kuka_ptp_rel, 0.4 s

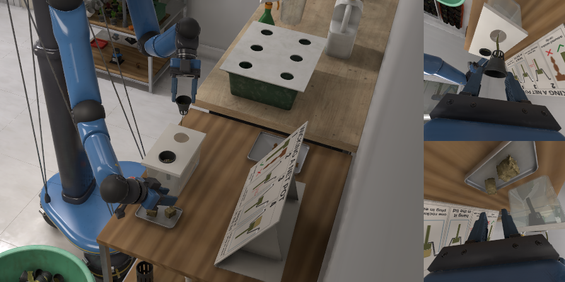R joints 51 27 69 -129 106 83, 501 -475 93, 44 64 -63, -83 56 -1, 32. L joints -40 23 110 24 -93 -24, 455 -217 264, 19 -69 -70, 96 27 0, 50. Torso joints 744. Base. Camera 863 -1458 1249, -18 73 -66, 95 29 6

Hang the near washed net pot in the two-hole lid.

R: PTP_REL {A1 -0.15, A2 0.15, A3 -0.41, A4 -0.89, A5 -0.09, A6 0.37}
L: PTP_REL {A1 0.02, A2 0.06, A3 -0.14, A4 0.02, A5 0.05, A6 -0.03}
L: GRIP(49.3)
